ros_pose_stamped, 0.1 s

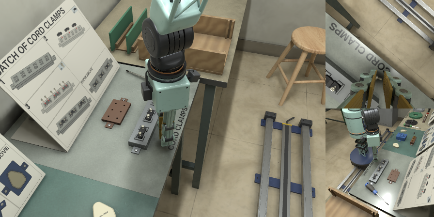R 550 -512 40, 0 0 -100, -53 85 0, 17. Camera 394 28 726, 21 -67 -71, -96 -29 0
pose: {position: {x: 0.5503, y: -0.5119, z: 0.0400}, orientation: {x: -0.275, y: 0.961, z: -0.001, w: 0.001}}
gripper: {position: 0.0174}

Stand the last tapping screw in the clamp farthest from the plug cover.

pose: {position: {x: 0.5518, y: -0.5125, z: 0.0429}, orientation: {x: -0.439, y: 0.899, z: -0.001, w: 0.001}}
